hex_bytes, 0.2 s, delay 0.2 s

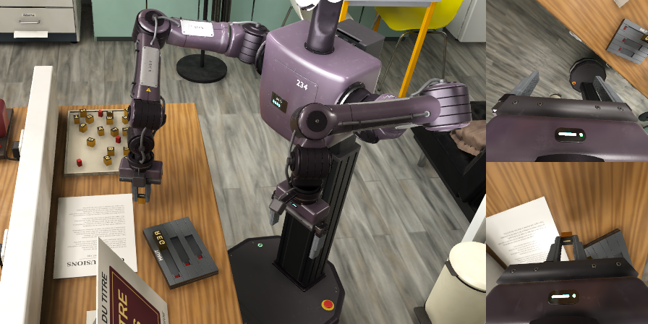R -171 1138 1175, 0 100 1, 100 0 -2, 21. L 201 903 848, 0 100 0, -67 0 74, 110. Base. Camera 2029, 6 64 77, 99 -10 0

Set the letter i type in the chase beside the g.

5528EC80B7F88155F9FFF7FE7FA801800800800000800800800
